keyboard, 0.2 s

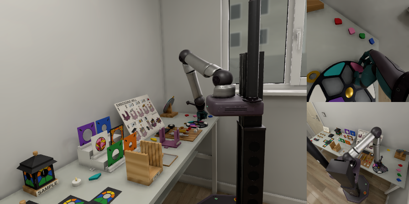R 359 478 1578, -11 99 5, 52 1 85, 14, tips 17 26 107, 17 66 108, 7 45 63, -10 42 56, -22 42 51. Base. Camera 485, -1 18 98, 100 6 0

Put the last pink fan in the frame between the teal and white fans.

> x4 thumb 0 -3 1 index -1 5 2
